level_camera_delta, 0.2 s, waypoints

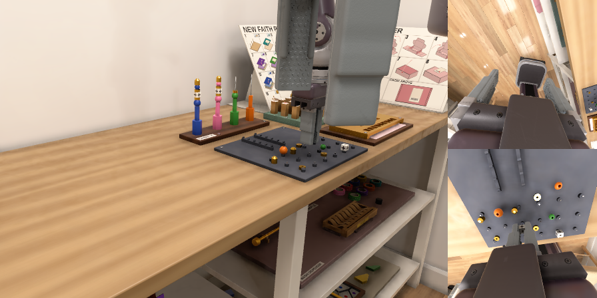R 194 260 828, 0 100 0, 70 0 72, 12. L 66 49 273, 0 100 0, -15 0 99, 94. Base. Camera 303, 1 33 94, 100 -3 0

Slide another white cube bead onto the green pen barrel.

R485470523500500500497 L500500500500500500500 B500500500
